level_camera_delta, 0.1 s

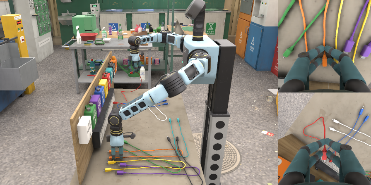R -41 592 1745, -2 100 -2, 69 0 -72, 0, tips 19 -2 129, 19 7 132, -19 10 131, -19 -11 130. L -119 790 1013, -2 100 0, 11 0 -99, 0, tips 19 6 133, 19 -8 133, -19 -14 131, -19 14 131. Base. Camera 1657, -1 40 92, 100 1 0

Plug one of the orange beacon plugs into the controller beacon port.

R500500499500500500501t500534471i500452446m500452451r500547453 L500502500500500500500t500468477i500542463m500541469r500459469 B500500500
